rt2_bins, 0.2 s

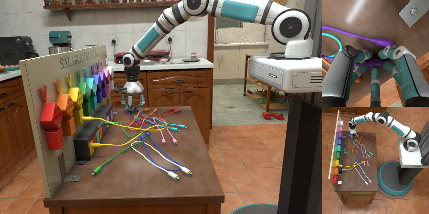R 667 -316 816, 1 -4 -100, -23 -97 4, 31, tips 0 -23 147, 22 -7 146, 15 20 147, -13 19 147, -22 -7 146. Base. Camera 515 908 1184, 1 -96 -28, -100 0 -4

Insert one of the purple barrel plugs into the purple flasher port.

0 128 128 128 128 128 128 216 128 130 128 126 128 128 128 128 128 129 126 128 129 129 128 128 128 128
